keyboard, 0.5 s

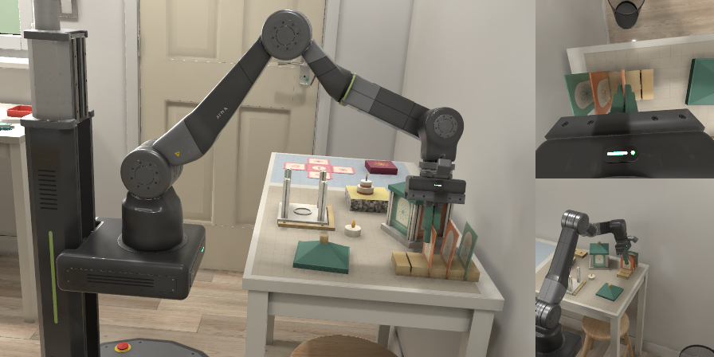R 356 442 1054, -2 97 -26, -100 0 7, 1. Base. Camera 517, 2 30 95, 100 -6 0

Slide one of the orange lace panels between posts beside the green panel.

> a6 r29 w10 q2 x1
